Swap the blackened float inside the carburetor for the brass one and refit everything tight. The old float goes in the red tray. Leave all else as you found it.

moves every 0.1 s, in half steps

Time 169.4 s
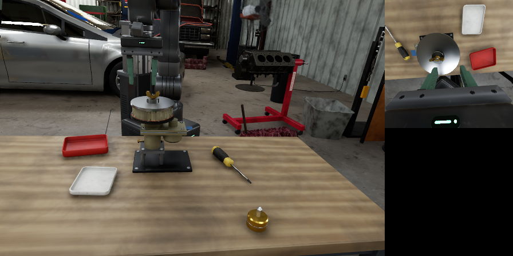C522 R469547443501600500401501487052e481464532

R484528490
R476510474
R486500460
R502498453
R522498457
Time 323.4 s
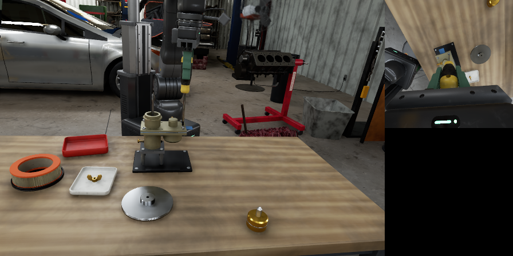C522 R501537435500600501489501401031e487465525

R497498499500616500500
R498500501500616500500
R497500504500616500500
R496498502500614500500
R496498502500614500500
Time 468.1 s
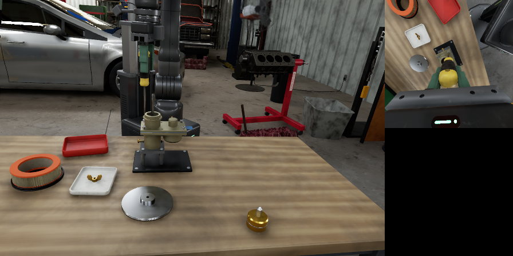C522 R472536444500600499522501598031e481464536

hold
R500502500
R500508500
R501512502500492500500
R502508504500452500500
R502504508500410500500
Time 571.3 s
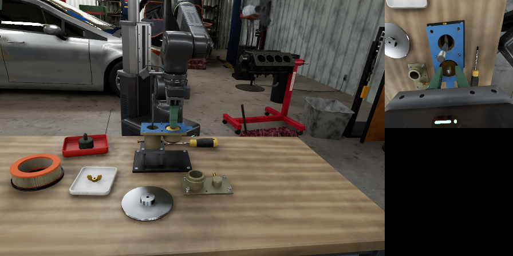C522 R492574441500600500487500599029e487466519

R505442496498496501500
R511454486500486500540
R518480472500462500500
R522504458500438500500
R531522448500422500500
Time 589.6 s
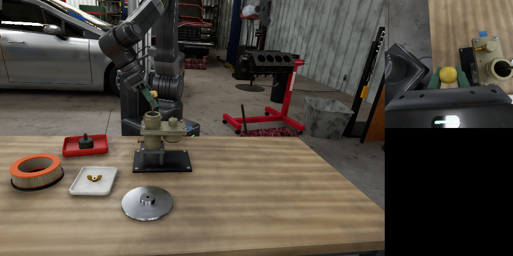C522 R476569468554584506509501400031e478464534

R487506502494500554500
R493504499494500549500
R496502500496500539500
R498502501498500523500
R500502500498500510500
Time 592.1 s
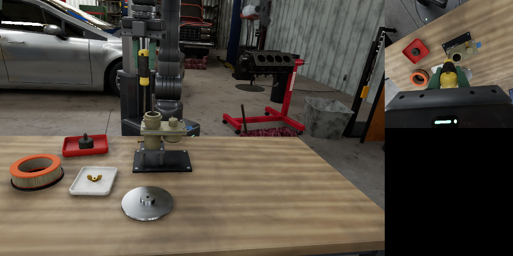C522 R470534444500600500598500478031e481464535

hold
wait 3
R504498503
hold
hold
hold
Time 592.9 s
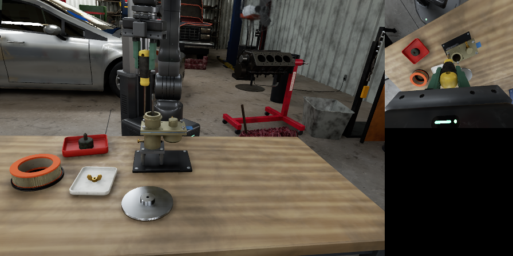C522 R470534444500600500598500478031e481464535

R499502503
R498506501
R498510501
R501512502500508500500
R499508503500548500500
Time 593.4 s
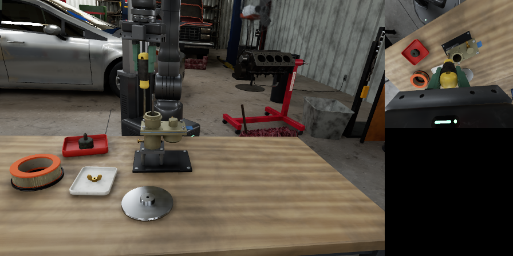C522 R470536444500600500596500472031e481464535

R499504503500592500500
R497504504500614500500
R499504503500620500500
R499504503501620502500
R499504503501614502500
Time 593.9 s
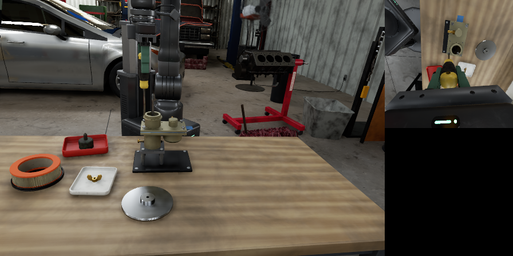C522 R470536444500600500534500406031e481464535

R497504504501586502500
R499504503500558500500
R499504503501544502500
R500504504501540502500
R500504504501540502500
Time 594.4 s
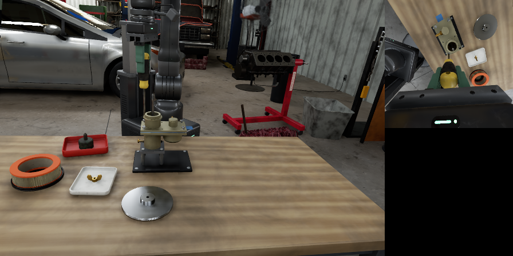C522 R469536445500600499474499403031e481463536

R499504503501546502500
R499504503503572501500
R500504504503596501500
R500504504503584501500
R500504504501558502500
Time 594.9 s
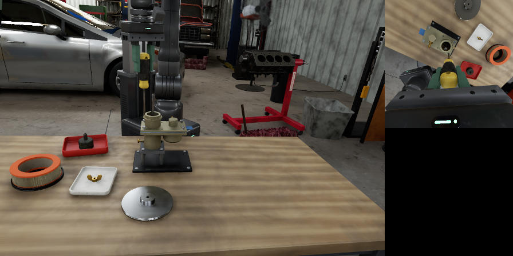C522 R469536445501600500420500439031e481463536

R502504504503544501500
R502504504503540501500
R502504504503540501500
R500504504503540501500
R500504504503540501500
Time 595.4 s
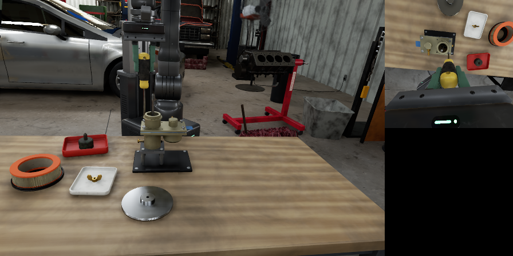C522 R470536445500600499404500473031e481463536

R502504504503540501500
R502504504503540501500
R502504504503538501500
R501498502500500500500
hold
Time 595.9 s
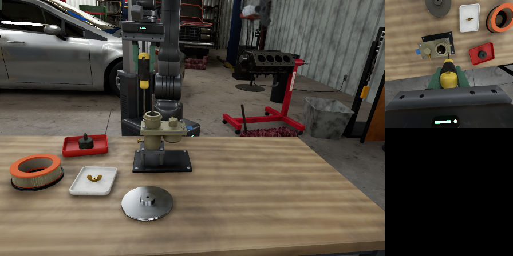C522 R470536445500600499400500491031e481463536

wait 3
R501500502
R501502502
R503502501501506502500
R503504501501536502500
R504504503502568499500
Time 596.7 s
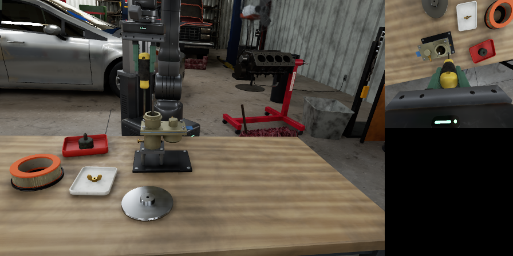C522 R470536445500600500400500508031e481463536

R504504503500584500500
R504504503500586500500
R503504501502588499500
R503504501502588499500
R504504500502588499500
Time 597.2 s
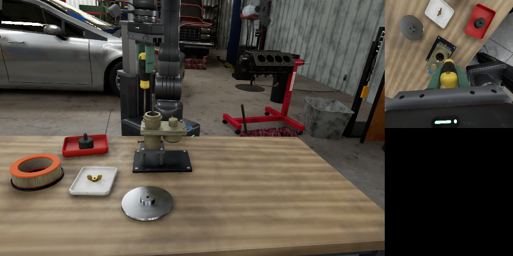C522 R470536445500600500437500577031e481463536

R505504502500588500500
R503504501500586500500
R503504501501586497500
R502504499501588497500
R502504499502584499500
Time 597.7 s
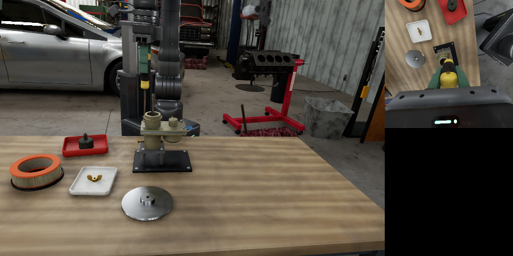C522 R471537445499600500511500599031e481463536

R503504501502564499500
R503504501500542500500
R503504501500532500500
R503504501501530497500
R501504502501530497500
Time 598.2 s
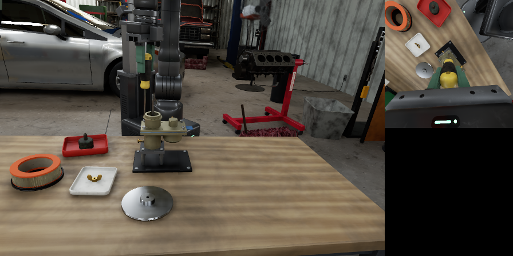C522 R471537444499600500547500588031e481464535

R503504501501534497500
R503504501500552500500
R502504499500574500500
R500504500499586498500
R500504500501582497500
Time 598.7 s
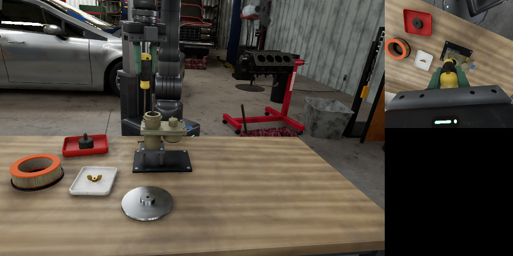C522 R471537444499600500588501547031e481464535

R502504499501552497500
R503504501
hold
hold
R503496501
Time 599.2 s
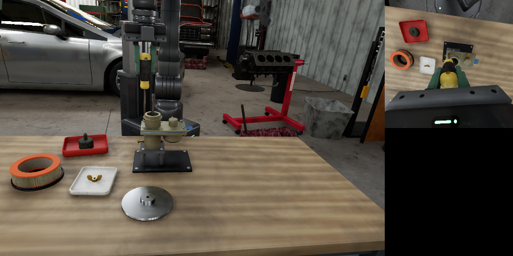C522 R470537444500600500594500533031e481464535

R503490501500492500500
R504490503500454500500
R503494505499410498500
R503498505499390498500
R502498504500386500500
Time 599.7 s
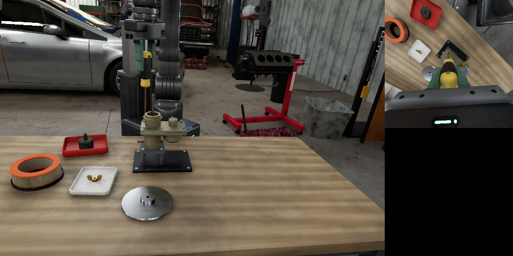C522 R471535444500600500554500584031e481464536

R502498504500384500500
R500500504500384500500
R500500504500386500500
R500498504500386500500
R500498504500386500500
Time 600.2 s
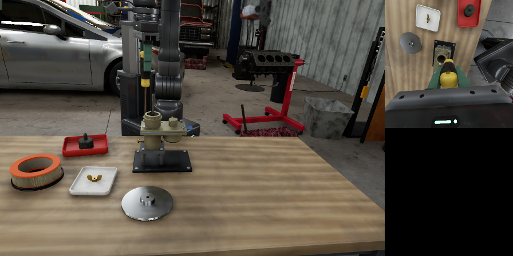C522 R471535445500600500453500588031e481463536

R497498504500384500500
R496500502500384500500
R498500501500386500500
R499500503501386502500
R498498501500384500500
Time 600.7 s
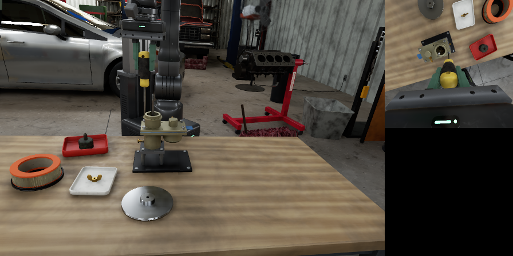C522 R470535445500600500400500501031e481463536

R498498501500384500500
R497498499500384500500
R500498500498384501500
R499500498500386500500
R500500500500386500500
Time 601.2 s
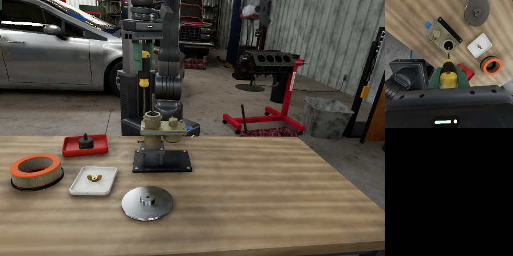C522 R469535445500600500451500413031e481464536

R501498497500384500500
R502498499500384500500
R502500499500394500500
R502506499500434500500
R503512501500474500500
